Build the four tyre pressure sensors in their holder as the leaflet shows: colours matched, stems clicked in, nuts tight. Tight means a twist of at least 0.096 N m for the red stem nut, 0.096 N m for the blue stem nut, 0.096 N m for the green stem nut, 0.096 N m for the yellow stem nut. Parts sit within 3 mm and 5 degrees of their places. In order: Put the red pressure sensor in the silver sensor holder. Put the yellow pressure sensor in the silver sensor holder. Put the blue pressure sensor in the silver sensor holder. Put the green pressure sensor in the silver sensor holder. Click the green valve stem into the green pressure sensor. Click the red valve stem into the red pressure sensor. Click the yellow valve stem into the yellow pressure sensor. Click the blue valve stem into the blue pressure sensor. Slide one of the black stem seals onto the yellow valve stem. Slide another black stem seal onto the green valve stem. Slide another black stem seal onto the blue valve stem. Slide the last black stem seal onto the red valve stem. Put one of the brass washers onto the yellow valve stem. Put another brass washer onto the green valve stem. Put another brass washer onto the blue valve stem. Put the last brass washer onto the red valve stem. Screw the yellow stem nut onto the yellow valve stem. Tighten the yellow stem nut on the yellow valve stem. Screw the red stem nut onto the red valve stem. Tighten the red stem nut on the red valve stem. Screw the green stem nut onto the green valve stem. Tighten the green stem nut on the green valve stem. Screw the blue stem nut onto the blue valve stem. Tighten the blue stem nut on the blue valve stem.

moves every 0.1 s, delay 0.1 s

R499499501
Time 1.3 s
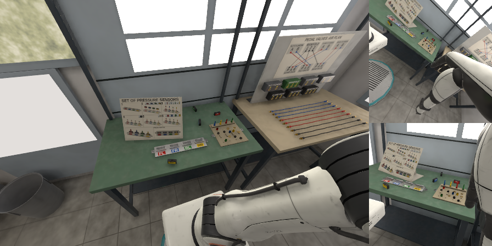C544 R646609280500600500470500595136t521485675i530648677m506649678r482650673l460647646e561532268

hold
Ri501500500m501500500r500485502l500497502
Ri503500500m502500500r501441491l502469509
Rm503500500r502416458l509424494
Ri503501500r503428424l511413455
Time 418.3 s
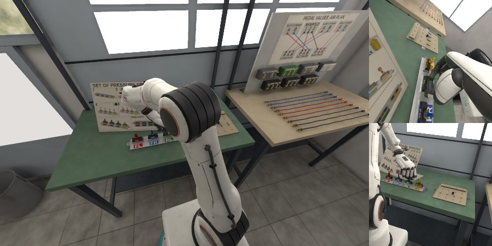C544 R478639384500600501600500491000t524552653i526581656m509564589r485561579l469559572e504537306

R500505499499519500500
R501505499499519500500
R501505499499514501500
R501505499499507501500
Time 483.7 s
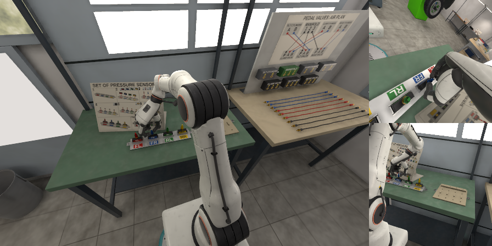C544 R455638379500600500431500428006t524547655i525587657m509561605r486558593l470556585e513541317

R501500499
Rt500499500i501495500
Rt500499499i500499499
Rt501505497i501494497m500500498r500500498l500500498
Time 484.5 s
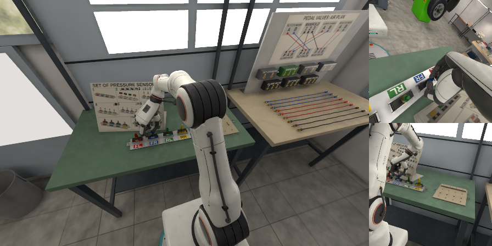C544 R455638379500600500431500428000t525551654i526581656m509562600r486558589l470556580e512541317

R500503500500516500500i503486493m500500496r500500496
R501502500500528500500m500500496r500501496l500501497
R502501500501538500500m500500496r499501496l500501497
R503502500501542501500m500500496r499501496l500501497
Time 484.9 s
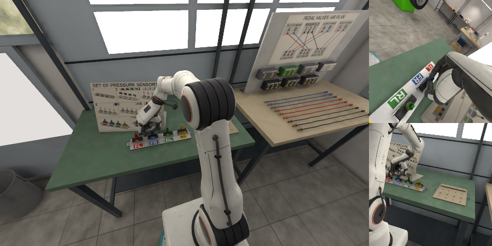C544 R454639379501600499408501460000t524552653i527581656m509562594r486558584l470558576e517536310

R503502500501542501500m500500496r499501496l500501497
R503502500501543500500
R503503499502542500500t503514494m500501497r500502498l500501498
R503503499503536500500
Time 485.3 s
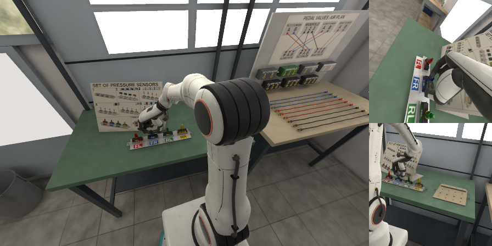C544 R455639380500600498403501523000t524552653i527581656m509562590r486559580l469559573e523529294

R503503499502529500500
R503503499501526500500
R502503499501522500500
R501503498502518499500
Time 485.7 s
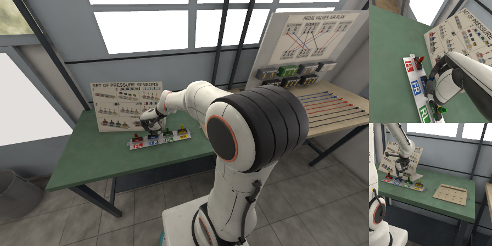C544 R456639380499600498420500559000t524552653i527581656m509563589r486560580l469559572e526527284

R502504498501516499500
R502504498501515499500
R501504499500515499500
R501504499500515499500
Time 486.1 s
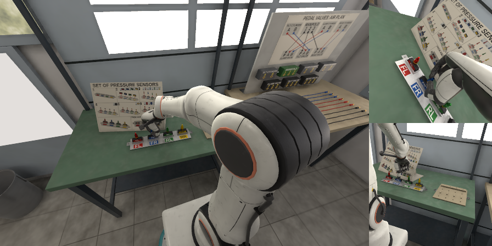C544 R456639380499600499436500577000t524552653i527581656m509563589r486560580l469559572e527527280

R501504498500514499500
R501504498500514499500
R501504498500515499500
R501504498500515499500
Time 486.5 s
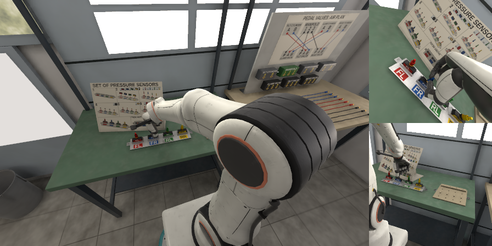C544 R456639380499600500455500589000t524552653i527581656m509563589r486560580l469559572e527527278

R501505498500514499500
R501505498500516499500
R501505498499521499500
R501505498499524499500
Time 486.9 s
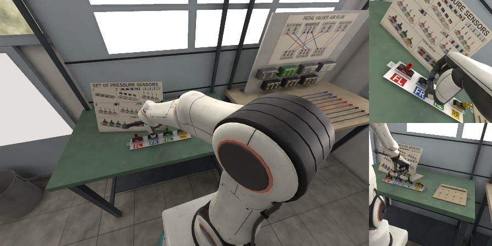C544 R456639380499600500479500598000t524552653i527581656m509563589r486560580l469559572e526527278

R501505498500526499500
R501505498500532498500
R501505498499537498500
R501505498499532499500
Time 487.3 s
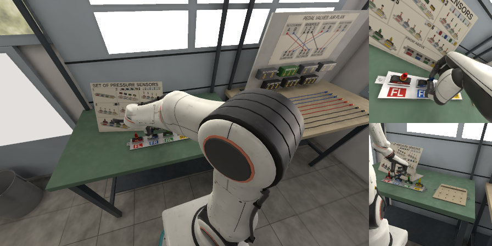C544 R456639379499600501526500597000t524552653i527581656m509563589r486560580l469559572e520528283

R501505498499524499500
R501505498498519498500
R501505498498518498500
R501505498499519499500
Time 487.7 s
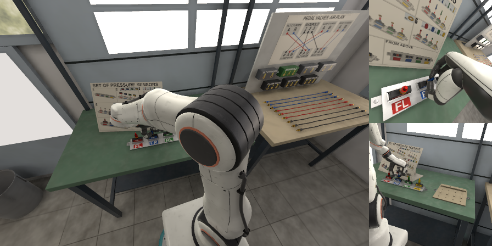C544 R456639379499600501555500583000t524552653i527581656m509563589r486560580l469559572e513530288

R501505498499519499500t505514494i502485492m500501500r499501499
R501505498498519499500
R501505498498519500500
R501505499499519500500
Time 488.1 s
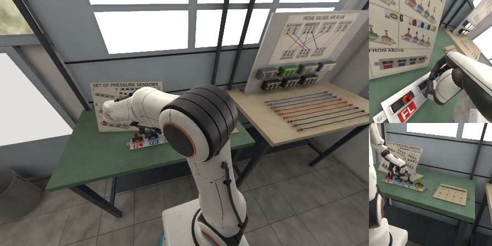C544 R456639379499600501577500564000t525552653i527581656m509564589r485561579l469559572e507532293

R501505499499519499500
R500505498499519499500
R501505498498519500500
R501505499498519500500
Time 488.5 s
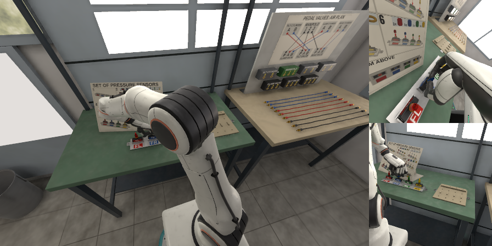C544 R456639379499600501592500540000t525552653i527581655m509564589r485561579l469559572e501536299

R501505499499519500500
R501505499499519500500
R501505499498519500500
R501505499498519500500
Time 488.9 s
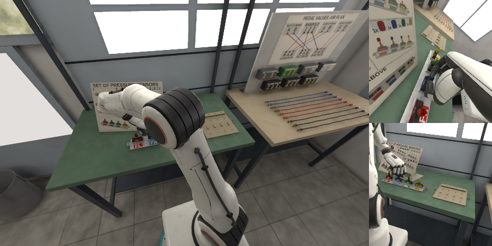C544 R456639378500600501599500513000t525552653i527581655m509564589r485561579l469559572e496540304

R501505499499520500500
R501505499499519500500
R501505499499519500500
R501505499499519500500
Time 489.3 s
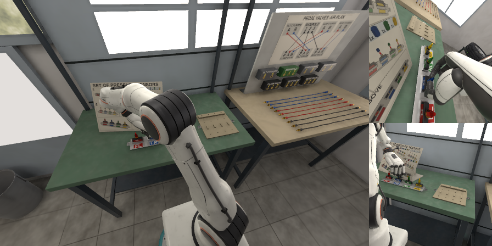C544 R456639378500600501599500484000t525552653i527581655m509564589r485561579l469559572e493544310

R501505499499518500500
R501505499499513500500
R501505499499507500500
hold
